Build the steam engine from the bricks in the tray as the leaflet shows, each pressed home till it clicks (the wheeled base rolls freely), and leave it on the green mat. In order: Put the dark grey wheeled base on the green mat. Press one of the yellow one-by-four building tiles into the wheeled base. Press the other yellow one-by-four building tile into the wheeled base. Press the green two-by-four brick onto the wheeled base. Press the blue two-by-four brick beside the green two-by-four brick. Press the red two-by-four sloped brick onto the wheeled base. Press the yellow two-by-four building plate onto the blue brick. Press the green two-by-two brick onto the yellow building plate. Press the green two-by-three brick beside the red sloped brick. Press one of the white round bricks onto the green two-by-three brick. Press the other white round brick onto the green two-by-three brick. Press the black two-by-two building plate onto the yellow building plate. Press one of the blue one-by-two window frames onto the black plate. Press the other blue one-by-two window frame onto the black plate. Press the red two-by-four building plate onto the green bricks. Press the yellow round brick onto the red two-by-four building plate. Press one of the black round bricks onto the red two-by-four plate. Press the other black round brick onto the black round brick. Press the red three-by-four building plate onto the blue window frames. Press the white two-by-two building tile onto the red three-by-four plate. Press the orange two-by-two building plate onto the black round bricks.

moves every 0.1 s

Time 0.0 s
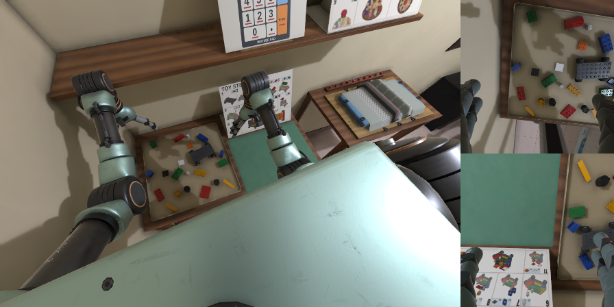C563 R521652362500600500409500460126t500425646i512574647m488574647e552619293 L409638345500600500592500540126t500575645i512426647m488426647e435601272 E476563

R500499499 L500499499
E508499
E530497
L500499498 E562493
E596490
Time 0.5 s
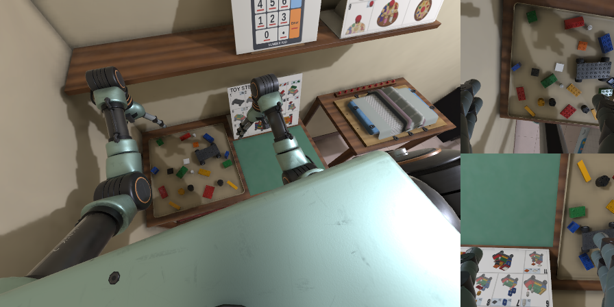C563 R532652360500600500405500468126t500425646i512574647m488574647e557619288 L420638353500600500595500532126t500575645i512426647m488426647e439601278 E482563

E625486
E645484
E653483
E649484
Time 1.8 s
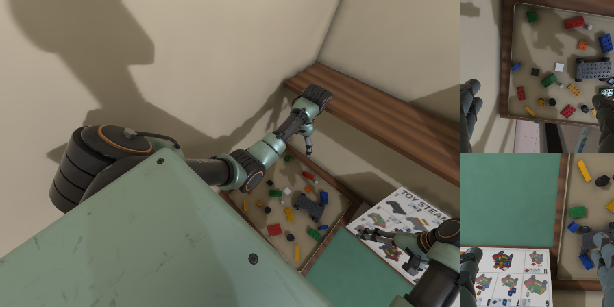C556 R625654264500600500428500569126t500425646i512574647m488574647e573621209 L566639360500600500572500431126t500575645i512426647m488426647e509603309 E544556

R489506495501500499500 L490503494t500498500i500502500m500502500
R478515489 L481507488t500490500i500510500m500510500
R464524480 L473512482501500498500t500488500i500512500m500512500
R454528471500500500500 L469515480502502497500t500489500i500511500m500511500
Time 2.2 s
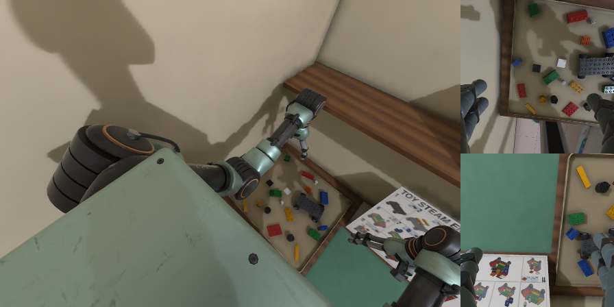C556 R617659260500600501428500569126t500425646i512574647m488574647e564624203 L560642356501600501572500431114t500566646i512435647m488435647e504609303 E544556

R447527462499500501500 L469519481502505499500t500492500i500511500m500511500
R447522457499501501500 L472521484500509501500t500494500i500511500m500511500
R449520453500505500500 L475526486499512502500t500495500i500511500m500511500
R452516452500510500500 L478528488498514502500t500494500i500504500m500504500
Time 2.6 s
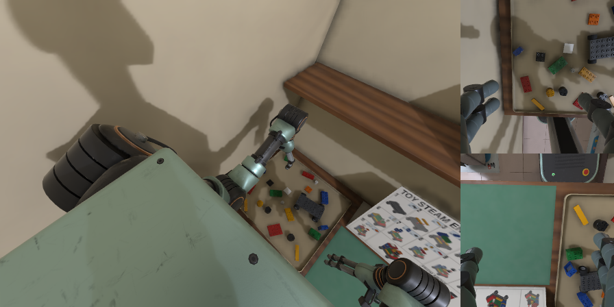C556 R597670243500600500430500571126t500425646i512574647m488574647e544626185 L550651350502600501564500423092t500557646i512448647m488448647e496617295 E544556

R452515451500516500500 L480530489499515502500t500493500i500504500m500504500
R453514451500519500500 L482530490500516501500t500501500
R455517451500522500500 L482531490500517500500t500492501i500511500m500511500
R458522452500523500500 L482532491500517500500t500497500i500501500m500501500
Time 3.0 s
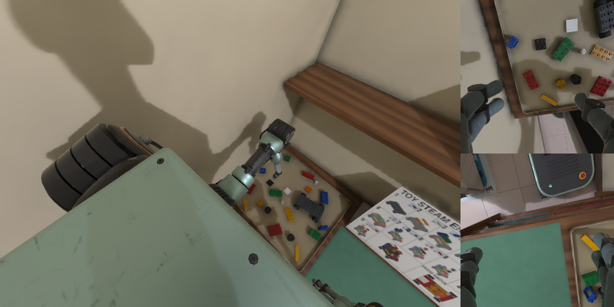C556 R580675226500600500447500584126t500425646i512574647m488574647e525616163 L543662346500600500548500412085t500554646i512452647m488452647e487621290 E544556

R464532454500525500500 L482533492500517500500t500493500i500503500m500503500
R473540458500526500500 L484532492500516500500t500500499i500496500m500496500
R484550463500527501500 L484533492500515500500
R492556469500527501500 L484533492500513500500
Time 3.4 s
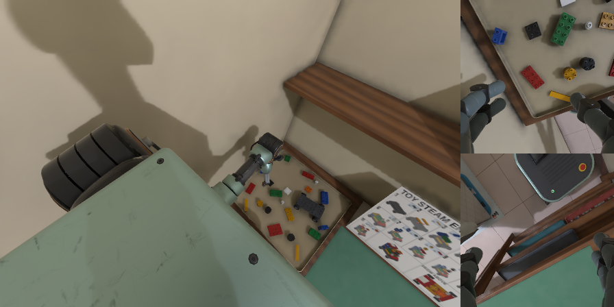C556 R567692206500600500485500599126t500425646i512574647m488574647e520605149 L536678343500600500523500403078t500548646i512454647m488454647e480624286 E544556

R499559474500526500500 L485529493500510500500
R502561475500526499500 L487524494500507499500
R504561477500524499500 L492513496500504499500
R504561478500523500500
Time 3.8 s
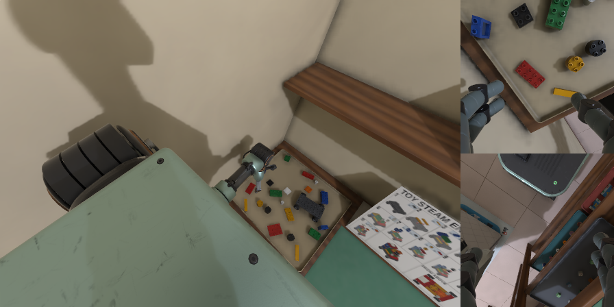C556 R567718196500600500522500598126t500425646i512574647m488574647e525609151 L530688341500600500512500401080t500549646i512453647m488453647e475625284 E544556

R505560479500520500500
R506556480500517500500 L500500500
R505546484500512500500
R503534488500508500500
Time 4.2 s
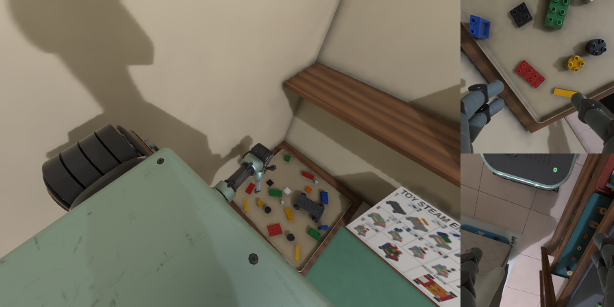C556 R569741188500600500545500589126t500425646i512574647m488574647e534617160 L530688340500600500512500401080t500549646i512453647m488453647e474626284 E544556

R500518493
R499506497
hold
hold
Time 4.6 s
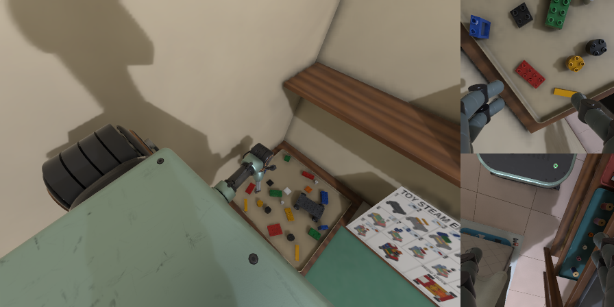C556 R570746186500600500548500588126t500425646i512574647m488574647e537619163 L530688340500600500512500401080t500549646i512453647m488453647e474625284 E544556

hold
hold
R498499499 L499498499
hold
hold
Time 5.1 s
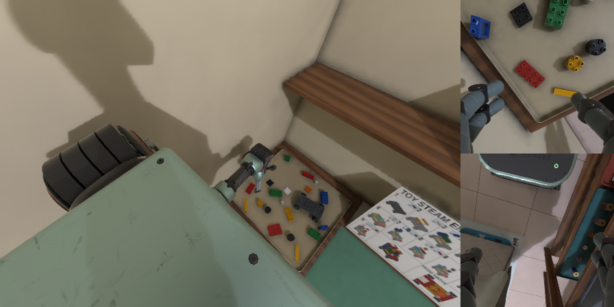C556 R569746186500600500548500588126t500425646i512574647m488574647e536619163 L530688340500600500512500401080t500549646i512453647m488453647e474626284 E544556

hold
L499500500
B500499499
B496495490
B489487473
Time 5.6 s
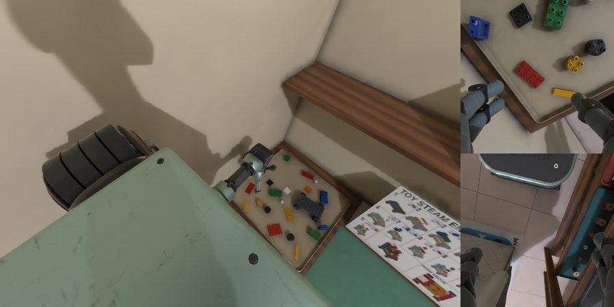C556 R570746186500600500548500588126t500425646i512574647m488574647e536619162 L530688340500600500512500401080t500549646i512453647m488453647e475625283 E544556

B481479454
B476473442
B475471438
B478474445
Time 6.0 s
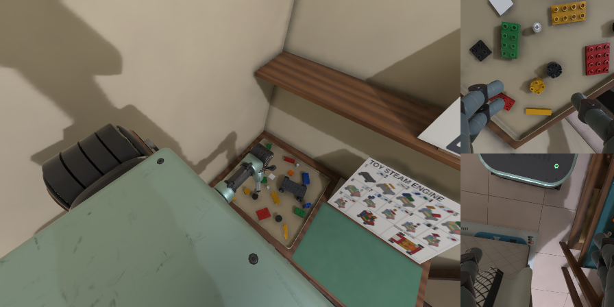C556 R569746185500600500548500588126t500425646i512574647m488574647e535619159 L530688340501600500512500401080t500549646i512453647m488453647e476626281 E544556

B483480456
B490489475
R498498505499501499500 B497496488
B501497485
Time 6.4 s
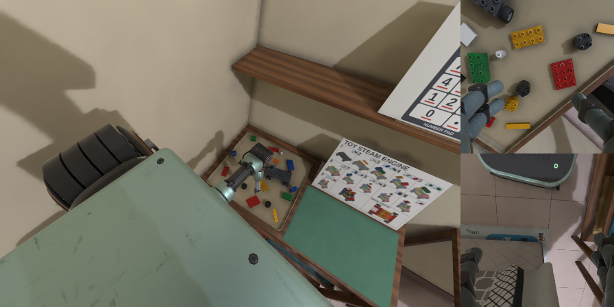C556 R569746188500600501548499588126t500425646i512574647m488574647e536619165 L530688342500600501512500401080t500549646i512453647m488453647e474626286 E544556

R500499502 B503493472
B503487456
B503482443
B502479434
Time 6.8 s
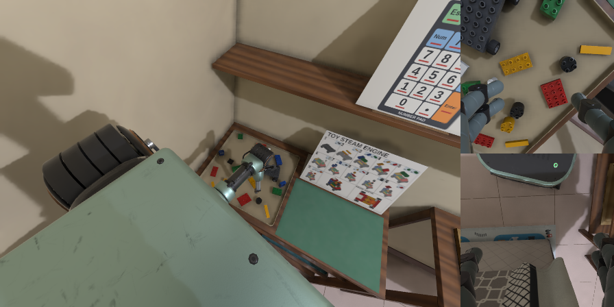C556 R570745185501600499549500587126t500425646i512574647m488574647e537619160 L531688340501600500512499401080t500549646i512453647m488453647e478625282 E544556

B503478428
B503478423
B503478423
B502478425
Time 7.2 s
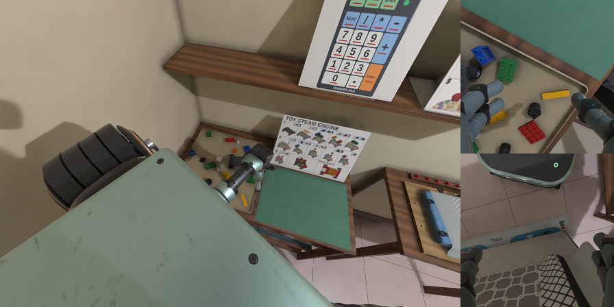C556 R569746186500600500548500587126t500425646i512574647m488574647e535619161 L530688341500600500512500401080t500549646i512453647m488453647e477626284 E544556

B502481434
B502484442
B502487455
B502490468
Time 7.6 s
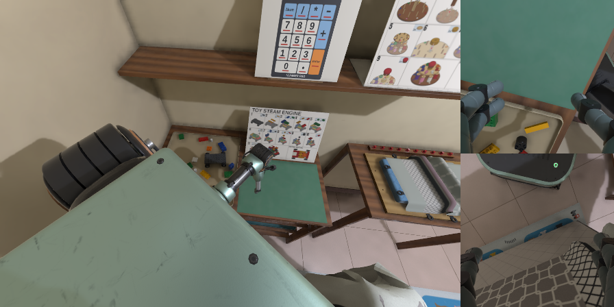C556 R569746186500600500548500587126t500425646i512574647m488574647e535619164 L530688341500600500512500401080t500549646i512453647m488453647e474626284 E544556

B501495485
hold
hold
hold
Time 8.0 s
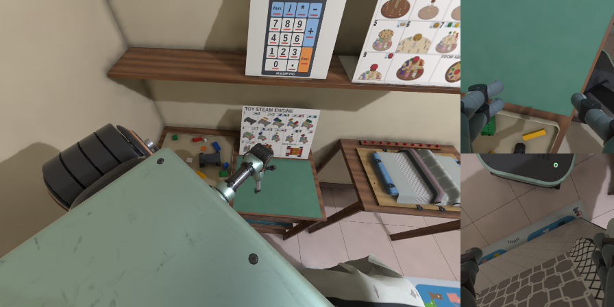C556 R569746186500600500548500587126t500425646i512574647m488574647e536619163 L530688340500600500512500401080t500549646i512453647m488453647e474626284 E544556

hold
hold
L490499507
L479499517
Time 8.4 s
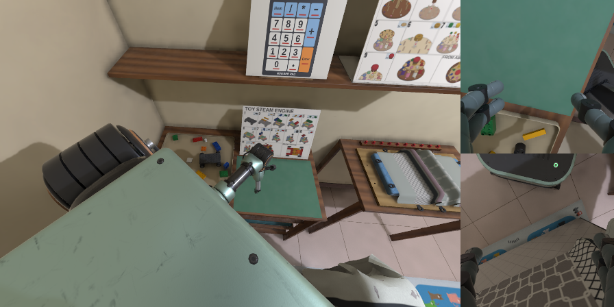C556 R569746186500600500548500587126t500425646i512574647m488574647e536619163 L529688341500600500512500401080t500549646i512453647m488453647e473626285 E544556

L464500529
L454500537
L447499542
L446499543
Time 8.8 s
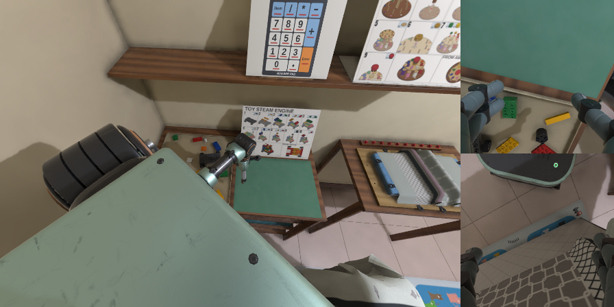C556 R570746186500600500548500587126t500425646i512574647m488574647e536619163 L512688355500600500512500401080t500549646i512453647m488453647e458625297 E544556

L447500542
L448500542
L449501541500501500500
L449503541
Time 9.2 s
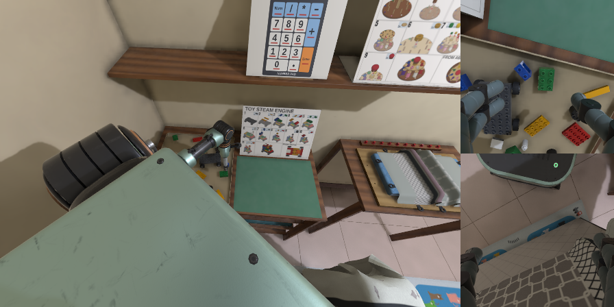C556 R570746186500600500548500587126t500425646i512574647m488574647e536619163 L491688373500600500511500401080t500549646i512453647m488453647e443617311 E544556

L450507540
L456510535
L467514527
L480516515
